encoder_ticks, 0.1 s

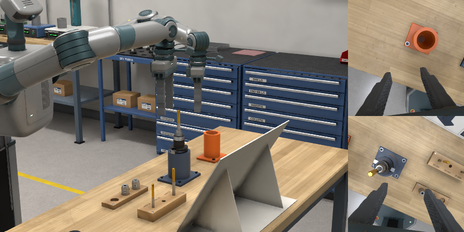R joints 115 19 -99 85 -67 91 -115, 629 -55 278, 1 0 -100, -2 -100 0, 74. L joints 116 42 -116 91 -71 82 -127, 651 303 188, 0 0 -100, 18 -98 0, 58. Torso joints 712. Camera 1177 -1826 792, -27 92 -28, 96 28 -1
3357,2262,918,3016,1285,3081,744,74,3373,2530,724,3081,1243,2982,603,58,712

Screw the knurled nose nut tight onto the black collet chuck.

3361,2364,902,3117,1273,3071,741,74,3373,2531,724,3082,1242,2981,603,58,713
